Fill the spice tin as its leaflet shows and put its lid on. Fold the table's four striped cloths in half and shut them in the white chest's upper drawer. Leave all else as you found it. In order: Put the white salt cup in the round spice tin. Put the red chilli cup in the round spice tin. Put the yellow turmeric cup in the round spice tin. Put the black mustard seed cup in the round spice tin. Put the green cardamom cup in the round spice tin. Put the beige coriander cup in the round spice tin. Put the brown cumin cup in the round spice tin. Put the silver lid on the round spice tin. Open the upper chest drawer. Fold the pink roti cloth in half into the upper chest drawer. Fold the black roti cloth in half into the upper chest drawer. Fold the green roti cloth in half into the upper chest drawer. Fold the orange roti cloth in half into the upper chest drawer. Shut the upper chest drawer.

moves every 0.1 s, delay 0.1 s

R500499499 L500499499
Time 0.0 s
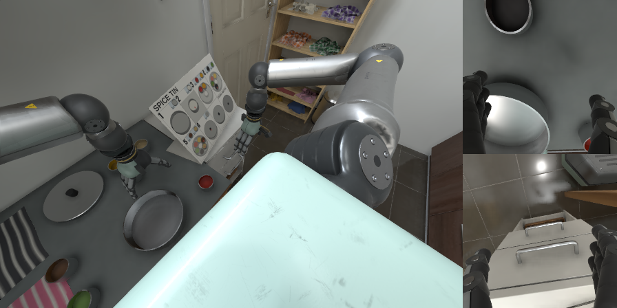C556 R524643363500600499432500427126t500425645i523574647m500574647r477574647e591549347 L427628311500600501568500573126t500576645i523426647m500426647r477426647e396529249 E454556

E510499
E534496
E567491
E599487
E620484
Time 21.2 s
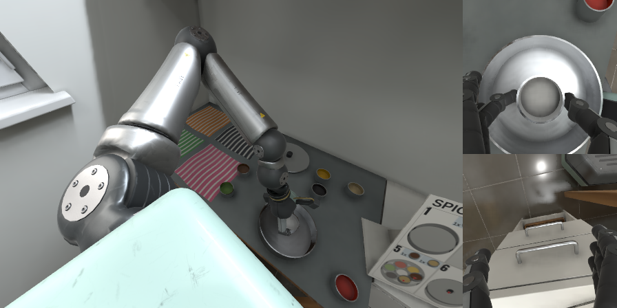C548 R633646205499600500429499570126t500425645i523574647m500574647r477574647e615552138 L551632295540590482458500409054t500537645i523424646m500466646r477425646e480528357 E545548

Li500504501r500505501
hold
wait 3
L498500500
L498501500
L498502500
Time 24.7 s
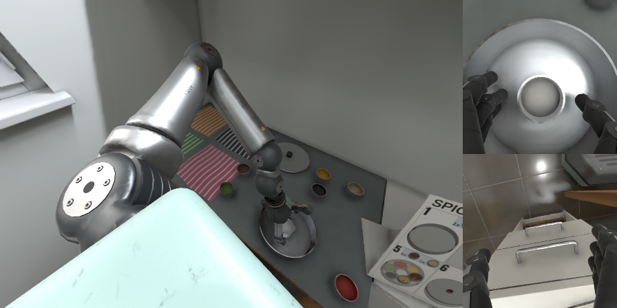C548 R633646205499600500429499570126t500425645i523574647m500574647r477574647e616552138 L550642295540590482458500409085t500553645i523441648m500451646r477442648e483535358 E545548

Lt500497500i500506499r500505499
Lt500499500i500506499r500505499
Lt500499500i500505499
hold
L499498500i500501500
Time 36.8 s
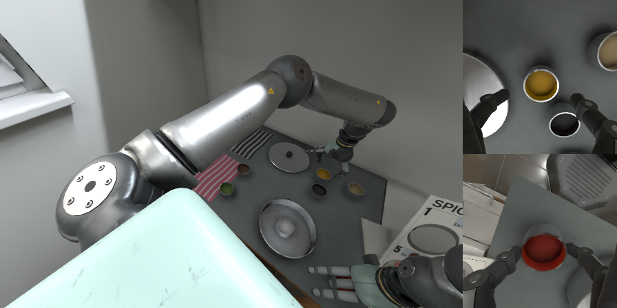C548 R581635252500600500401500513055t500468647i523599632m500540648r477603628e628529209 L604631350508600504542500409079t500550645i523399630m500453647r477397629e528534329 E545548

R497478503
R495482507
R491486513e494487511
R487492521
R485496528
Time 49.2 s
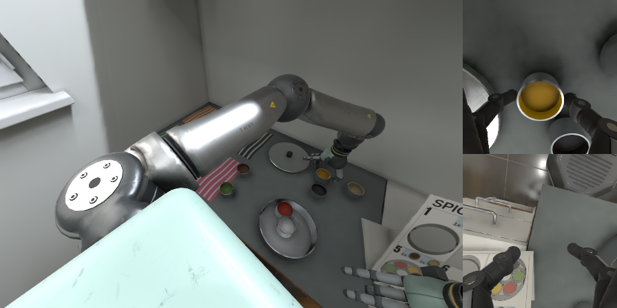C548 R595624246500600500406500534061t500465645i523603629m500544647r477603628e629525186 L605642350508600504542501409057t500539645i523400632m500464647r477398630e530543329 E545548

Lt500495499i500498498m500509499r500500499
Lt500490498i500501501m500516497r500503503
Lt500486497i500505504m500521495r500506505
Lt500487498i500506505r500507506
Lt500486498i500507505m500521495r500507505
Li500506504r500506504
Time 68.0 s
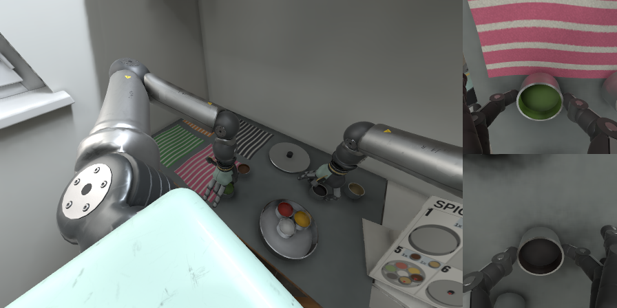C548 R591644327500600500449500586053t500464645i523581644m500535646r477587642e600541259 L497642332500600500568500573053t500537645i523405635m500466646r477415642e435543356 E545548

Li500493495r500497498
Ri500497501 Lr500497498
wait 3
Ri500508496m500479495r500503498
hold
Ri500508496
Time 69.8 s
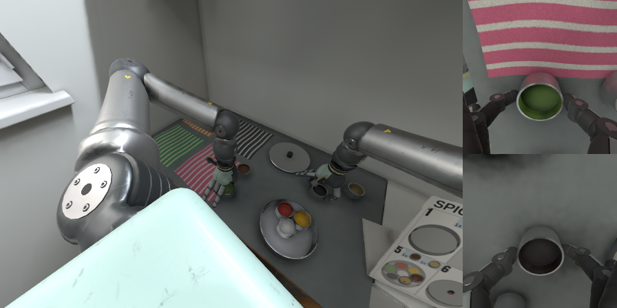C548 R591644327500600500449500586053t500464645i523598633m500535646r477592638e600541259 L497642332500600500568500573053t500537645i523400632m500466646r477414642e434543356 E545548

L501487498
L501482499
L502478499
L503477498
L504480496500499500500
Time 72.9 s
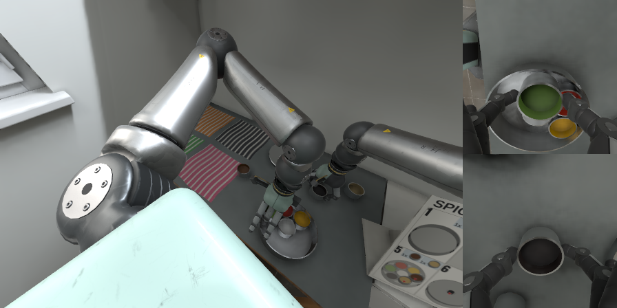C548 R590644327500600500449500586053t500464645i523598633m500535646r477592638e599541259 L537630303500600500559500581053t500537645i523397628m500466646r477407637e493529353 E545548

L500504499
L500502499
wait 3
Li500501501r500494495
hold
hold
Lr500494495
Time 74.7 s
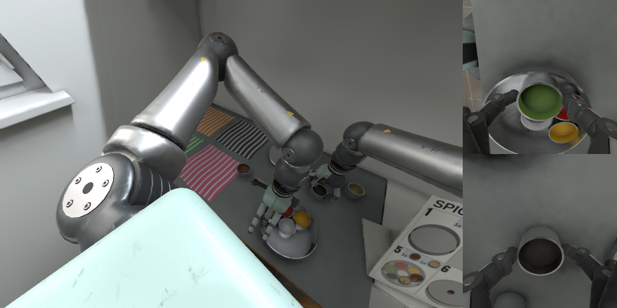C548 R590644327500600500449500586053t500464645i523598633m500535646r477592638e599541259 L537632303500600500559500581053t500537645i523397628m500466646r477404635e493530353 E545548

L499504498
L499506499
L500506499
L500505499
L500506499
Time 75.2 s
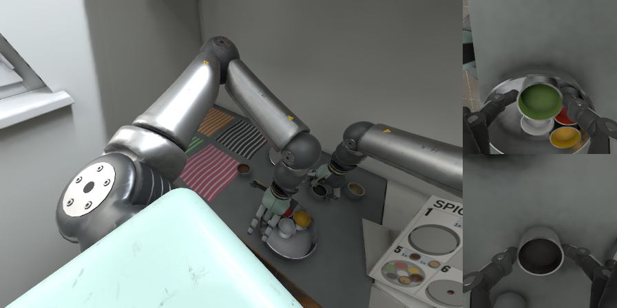C548 R590644327500600500449500586053t500464645i523598633m500535646r477592638e599541259 L537635303500600500559500581053t500537645i523397628m500466646r477404635e494532353 E545548

L500506499
L500506499
L500506499
L500506499
L500506499
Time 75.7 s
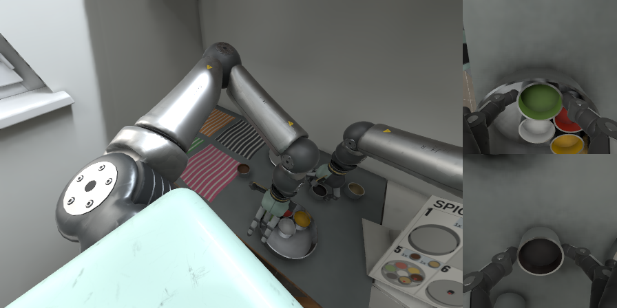C548 R590644327500600500449500586053t500464645i523598633m500535646r477592638e599541259 L537639303500600500559500581053t500537645i523397628m500466646r477404635e495535353 E545548

L500504498
L500502498
hold
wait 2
Lt500506500m500494500r500494495
Lt500509500m500491500
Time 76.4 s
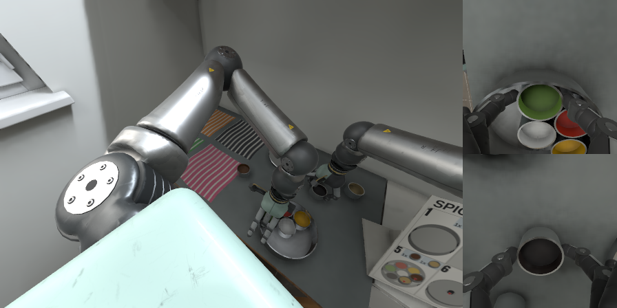C548 R590644327500600500449500586053t500464645i523598633m500535646r477592638e599541259 L537640303500600500559500581054t500537645i523397628m500465646r477403634e496536353 E545548

Lt500511500m500489500r500494495
Lt500506500m500494500r500496496
Lt500499500m500502500
Lt500496500m500505500r500498498
Lm500505500r500496496
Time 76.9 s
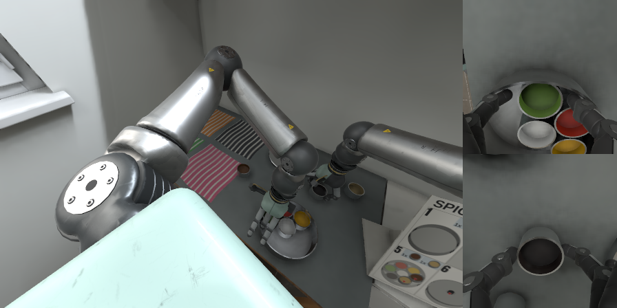C548 R590644327500600500449500586053t500464645i523598633m500535646r477592638e599541259 L537640303500600500559500581069t500544645i523397628m500458646r477399631e496536353 E545548

hold
Lm500502500
Lr500497497
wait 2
R499497499 L499498499
R499494499 L499495499
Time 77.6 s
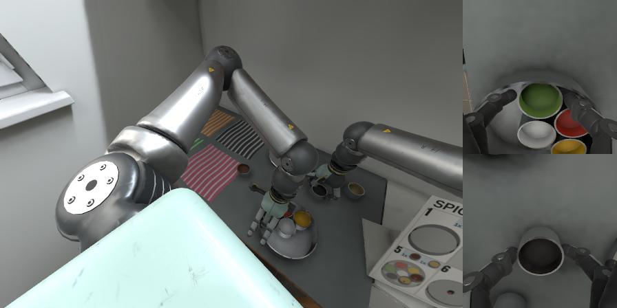C548 R590644327500600500449500586053t500464645i523598633m500535646r477592638e599541259 L537640303500600500559500581062t500542645i523397628m500462646r477397629e495536353 E545548

R500487498 L500489499e498490499
R500482498 L500485499
R499479499 L500483499
R499479499 L500482499
R500479498 L500482499
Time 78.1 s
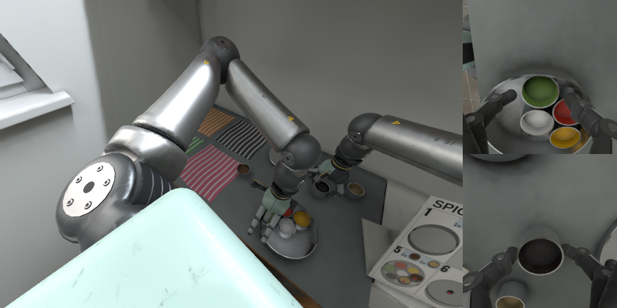C548 R590635327500600500450500586053t500464645i523598633m500535646r477592638e600536258 L537633303500600500559500581062t500542645i523397628m500462646r477397629e494531353 E545548

R500481498 L500483499
R500485499 L499488499
R499492499 L500493499
R499496499 L500497499
hold
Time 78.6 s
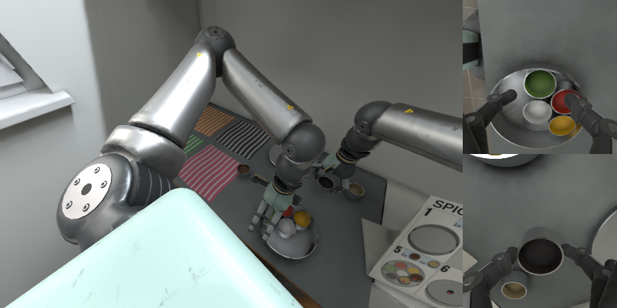C548 R590629327500600500449500586053t500464645i523598633m500535646r477592638e600532257 L537628303500600500559500581062t500542645i523397628m500462646r477397629e492527352 E545548

hold
hold
Ri500505495r500506495 L499499500t500503500i500501501m500495500r500499499
R499499497 L498499503t500506500m500492500
R496499495r500506495 L495499511t500508500m500491500
R493499493r500506495 L492500520500501500500t500506500
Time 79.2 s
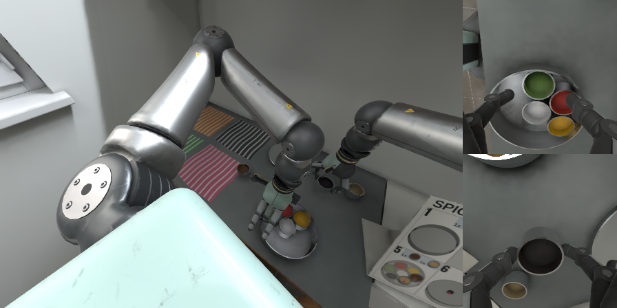C548 R589629327500600500449500586053t500464645i523602629m500535646r477594636e600532257 L536627306500600500559500581073t500546645i523397629m500456647r477398630e489527354 E545548

R491498491r500506495 L488500528500502500500
R490498491r500506495 L486499533e465501508
R489498490 L486499534500502500500e466501506
R489499489 L487499533e468504505
R490499489 L487499534501502500500e469504504
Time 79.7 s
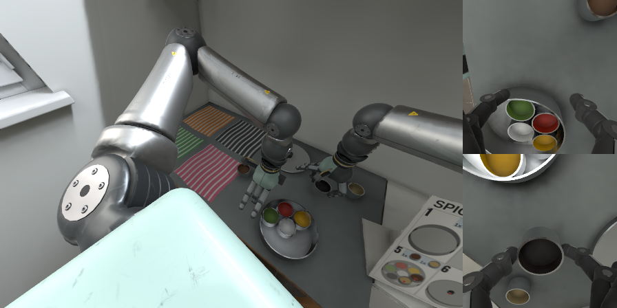C548 R584628322501600500449500586053t500464645i523603628m500535646r477599633e603531254 L529627323500600499561500579079t500549645i523397629m500453646r477398630e471529358 E545548

R490499489 L487500534501502500500e470504503
R488498489 L487499534
R486499487500501501500e503497496 L488500531500501500500
R482499484 L491500525
R477499481500502500500 L493500518501501500500
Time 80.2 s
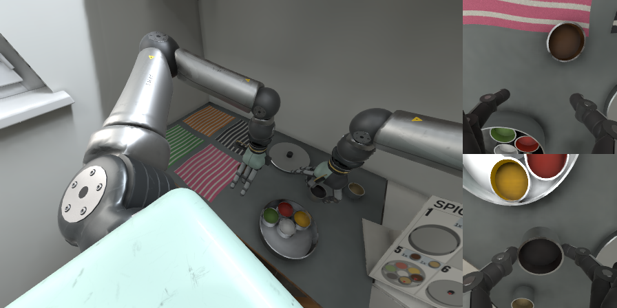C548 R577628316500600500450500587053t500464645i523603628m500535646r477599632e605530252 L523628341500600499563500577079t500549645i523397629m500453646r477398630e456531358 E545548

R472500479500502500500e500497499 L495500513
R470500477500502500500e497492500 L497501510
R467500476500502500500e495490501 L497502509
R468500476500502501500 L497502508
R468500476500503501500 L497501509
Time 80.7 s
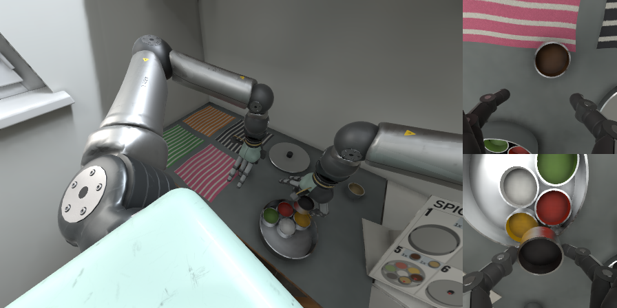C548 R561629304500600500454500589053t500464645i523603628m500535646r477599632e604527252 L521629348500600500564500577079t500549645i523397629m500453646r477398630e453532358 E545548

R469500477500503500500 L498501508
R469500477500502500500 L498501508
R470500477500502500500 L497501508
R469500477500502501500e491500508 L497501508
R469500476500502501500 L497501509
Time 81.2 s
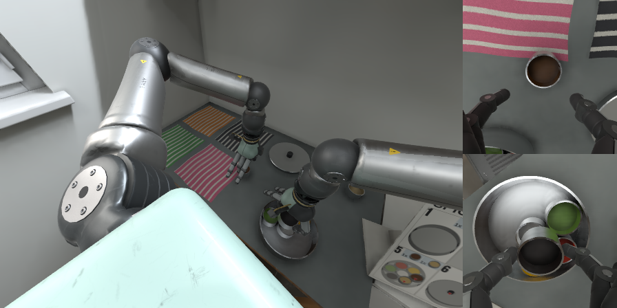C548 R542629291500600500458500591053t500464645i523603628m500535646r477599632e601528255 L519630354500600500564500577079t500549645i523397629m500453646r477398630e451534358 E545548

R473499480500502500500 L498501507
R478500483499502500500 L498501505
R487500489 L499500503
R494499494 L500500501
R498499497
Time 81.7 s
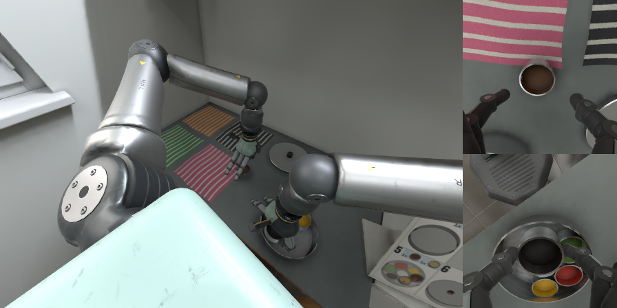C548 R534629285500600499461500592053t500464645i523603628m500535646r477599632e597529259 L519631356500600500564500577079t500549645i523397629m500453646r477398630e450534358 E545548

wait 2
Rr500505495
hold
R500499498501500500500r500505495
Rr500505495
hold
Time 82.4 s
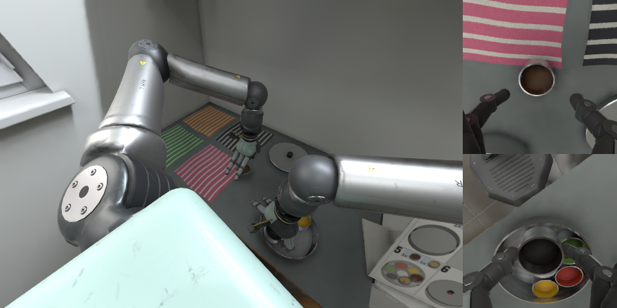C548 R534629285500600500460500592053t500464645i523603628m500535646r477601631e597529259 L519631356500600500564500577079t500549645i523397629m500453646r477398630e450534358 E545548

Rr500505495
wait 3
R500500499
R500502499
R500503499
R500504499
R500505499
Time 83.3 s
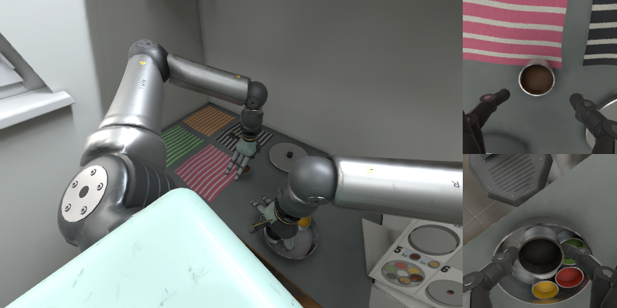C548 R534631285500600500461500592053t500464645i523603628m500535646r477602630e597530259 L519631356500600500564500577079t500549645i523397629m500453646r477398630e450534358 E545548

R500506498
R500504498
R500502499
hold
hold
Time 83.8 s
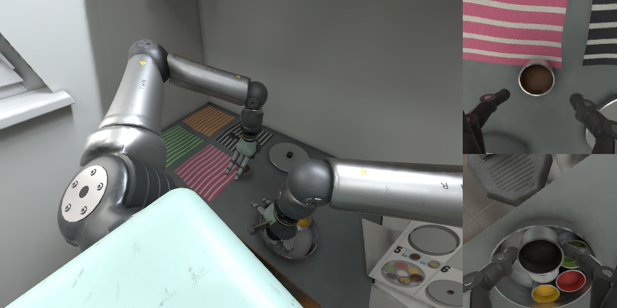C548 R535633285500600500461500592053t500464645i523603628m500535646r477602630e597531259 L519631356500600500564500577079t500549645i523397629m500453646r477398630e450534358 E545548

hold
hold
R498500498500500499500
R498500498501500497500
R499500498502500496500
R499499498502500496500e490491504
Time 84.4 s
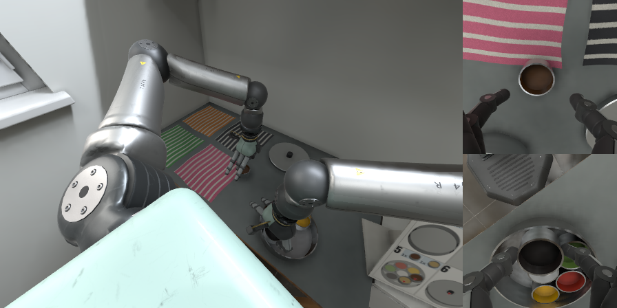C548 R534633285503600501461500592053t500464645i523603628m500534646r477602630e594531261 L519631356500600500564500577079t500549645i523397629m500453646r477398630e450534358 E545548

R499499498501500496500e488487504
R499499499501500497500e489488503
Re492489501
hold
hold
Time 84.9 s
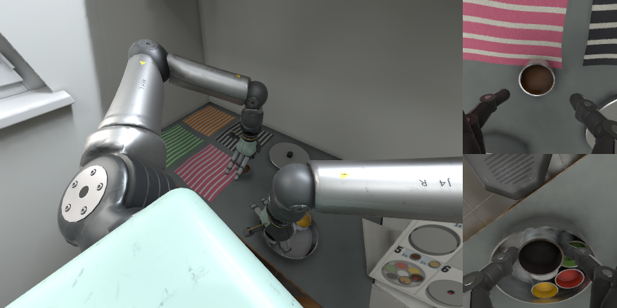C548 R534633285508600503460501592053t500464645i523603628m500534646r477602630e589525262 L519631356500600500564500577079t500549645i523397629m500453646r477398630e450534358 E545548

R500500498 L500499499
hold
hold
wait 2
R500500499
R500503500
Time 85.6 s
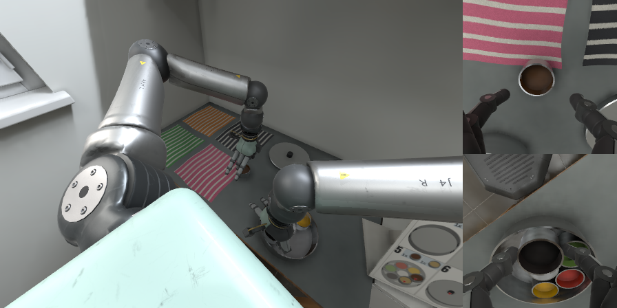C548 R534633285507600503460500592053t500464645i523603628m500534646r477602630e589525262 L519631356500600500564500577079t500549645i523397629m500453646r477398630e450534358 E545548

R500505500
R500505499
R500505499
R500505499
R500505499
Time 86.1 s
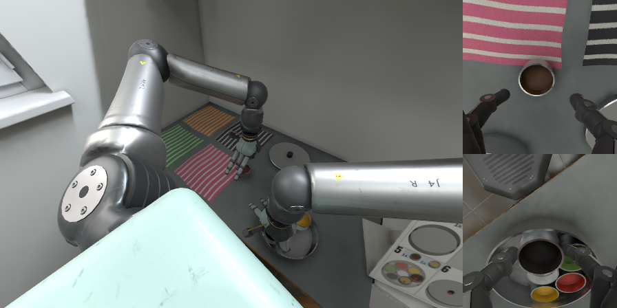C548 R534636285507600503460500592053t500464645i523603628m500534646r477602630e589527263 L519631356500600500564500577079t500549645i523397629m500453646r477398630e450534358 E545548

R500505499
R500506499
R500506499
R500505499
R500505499
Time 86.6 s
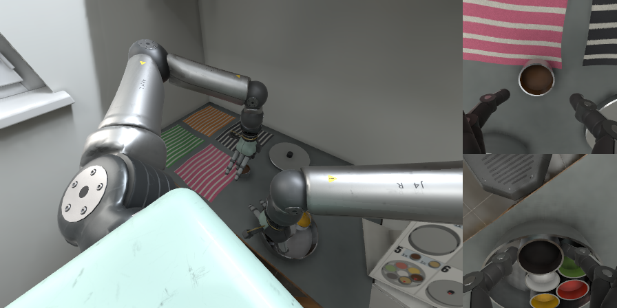C548 R534639285507600503460501592053t500464645i523603628m500534646r477602630e589530264 L519631356500600500564500577079t500549645i523397629m500453646r477398630e450534358 E545548

R500504499
R500503499
hold
hold
hold
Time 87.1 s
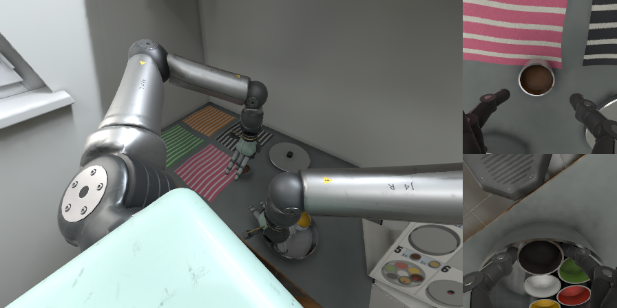C548 R534641285507600503460500592053t500464645i523603628m500534646r477602630e588531265 L519631356500600500564500577079t500549645i523397629m500453646r477398630e450534358 E545548

Rt500492500m500506500
Rt500487500m500509500
Rt500484499m500511500
R500500499t500492499m500511499
Rt500502500
Rt500510500m500502500
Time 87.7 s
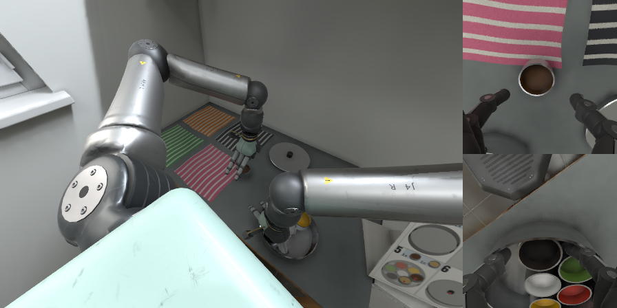C548 R534641285507600503461500592073t500452644i523603628m500543646r477602630e589531265 L519631356500600500564500577079t500549645i523397629m500453646r477398630e450534358 E545548

Rt500513500m500496501
Rt500506500m500490501
Rt500501500m500487501
Rt500498500m500486500
R500500498500500499500t500498500m500492499
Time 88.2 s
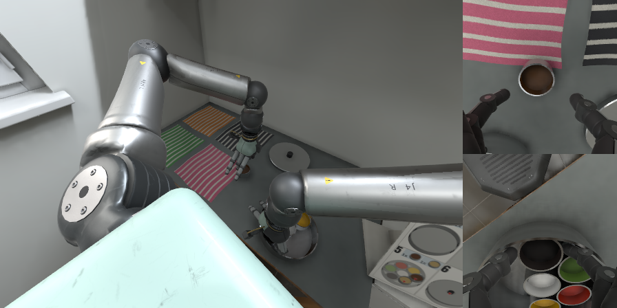C548 R534641285507600503461500592056t500460645i523603628m500533647r477602630e589531265 L519631356500600500564500577079t500549645i523397629m500453646r477398630e450534358 E545548

Rt500498500m500497499
Rm500503498
Rt500501500m500509498
Rt500502500m500511498
R500497499m500507500
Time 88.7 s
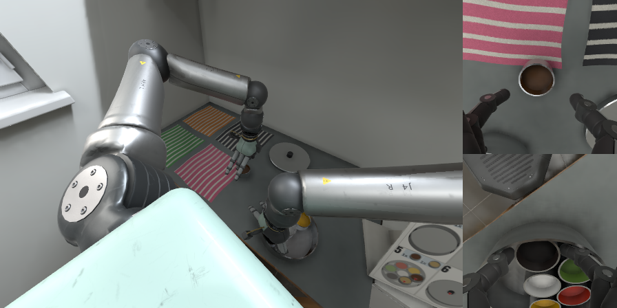C548 R534641285508600503461501592060t500458645i523603628m500536645r477602630e588531265 L519631356500600500564500577079t500549645i523397629m500453646r477398630e450534358 E545548

R500495499t500501500m500505502
R500490499m500501503
R500483499m500497501
R500478499m500496500
R500477499
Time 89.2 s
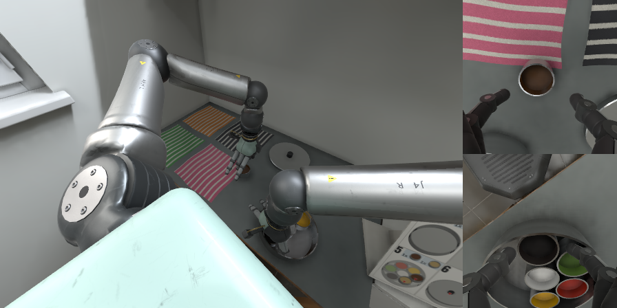C548 R534636285508600503461500592064t500459645i523603628m500541647r477602630e589527263 L519631356500600500564500577079t500549645i523397629m500453646r477398630e450534358 E545548

R499481498m500498500
R500488498e500490496
R500493499
hold
hold
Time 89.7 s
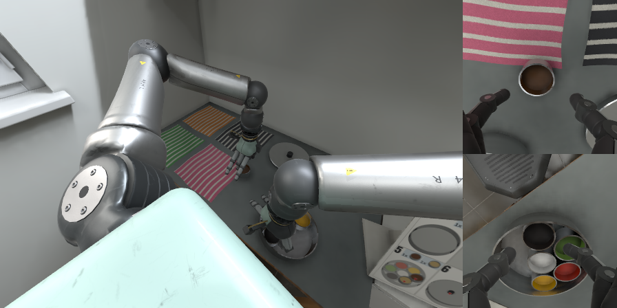C548 R534629285508600503461500592061t500459645i523603628m500538647r477602630e589522261 L519631356500600500564500577079t500549645i523397629m500453646r477398630e450534358 E545548

hold
R502499499t500497500i500499502m500504500r500500499
R505499501500499500500t500494500m500508500
R514499505500497500500t500492500i500499501m500509500
R524498510500496500500r500502498
R534498514500494501500r500502498
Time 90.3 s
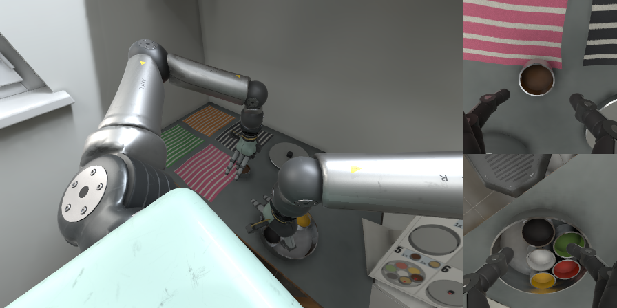C548 R538629287508600503458501591074t500454645i523602630m500545647r477598633e593522258 L519631356500600500564500577079t500549645i523397629m500453646r477398630e450534358 E545548

R540498517500493501500i500503497
R541498518500492500500i500504496e518496484
R542497519500492499500i500504496r500505496e515495485
R540497518500493500500e514498486
R541497518500493500500e513499487
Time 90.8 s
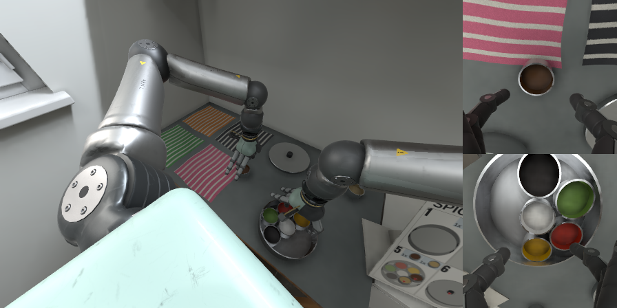C548 R560628298507600503446501584078t500451645i523599632m500547647r477598633e603521250 L519631356500600500564500577079t500549645i523397629m500453646r477398630e450534358 E545548

R542497518501492500500r500503497e509499490
R542498518501492500500
R539498517500493500500i500504496r500502498
R539498517500493500500r500503497
R540498518500492500500
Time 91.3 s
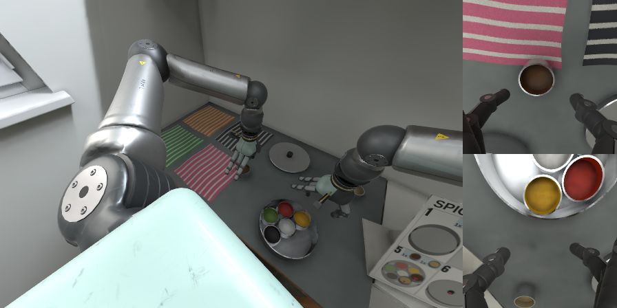C548 R582627308505600504435500576078t500451645i523599633m500547647r477600632e608521245 L518631356500600500564500577079t500549645i523397629m500453646r477398630e450534358 E545548

R541499517500493500500e500502501
R542501516501494499500i500504496e499503503
R541503516501494499500r500503498e498507506
R541504515500494500500
R542504516500494500500
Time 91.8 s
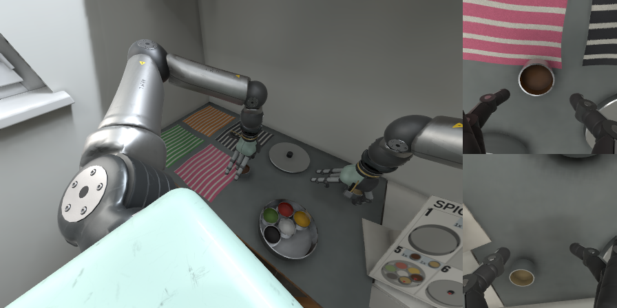C548 R604628318504600505426500567078t500451645i523598633m500547647r477601631e607524247 L518631356500600500564500577079t500549645i523397629m500453646r477398630e449534358 E545548

R542504515501494499500i500504496e498520512
R541505514501494499500e498525513
R537504512500495499500e495526514
R529503510500496500500e492524515
R517502506501497500500i500504496e493515511
